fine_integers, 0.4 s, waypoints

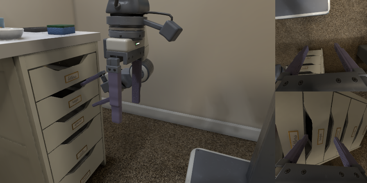R 742 -31 522, 87 0 -50, -50 0 -87, 80. L 480 183 627, 0 0 -100, 0 100 0, 80. Camera 339 478 797, 35 -86 -39, -92 -38 2
74229,-3087,52188,-15807,15842,-9153,8000,47976,18344,62718,-7,-31413,1,8000

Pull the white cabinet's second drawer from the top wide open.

77609,-3186,50150,-15796,15997,-9098,8000,47980,18326,62719,-7,-31412,2,8000
